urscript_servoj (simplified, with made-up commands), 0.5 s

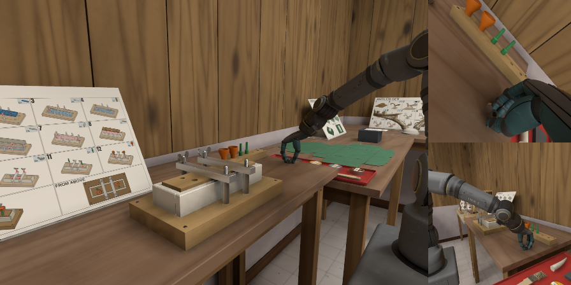R joints 78 20 47 106 14 30 -47, 470 -218 12, 0 0 -100, 100 0 0, 8, tips 13 29 104, 20 51 105, 6 49 105. Torso joints 415. Base. Camera 90 598 238, 66 -72 -18, -74 -67 -1
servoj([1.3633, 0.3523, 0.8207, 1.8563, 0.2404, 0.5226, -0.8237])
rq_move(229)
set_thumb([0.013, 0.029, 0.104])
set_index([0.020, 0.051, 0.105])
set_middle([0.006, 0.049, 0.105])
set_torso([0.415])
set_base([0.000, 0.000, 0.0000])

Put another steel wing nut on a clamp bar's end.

servoj([1.3600, 0.2878, 0.8337, 1.8272, 0.2589, 0.5913, -0.7854])
rq_move(255)
set_thumb([0.014, 0.041, 0.101])
set_index([0.019, 0.045, 0.103])
set_middle([0.005, 0.044, 0.103])
set_base([0.000, 0.000, -0.0001])
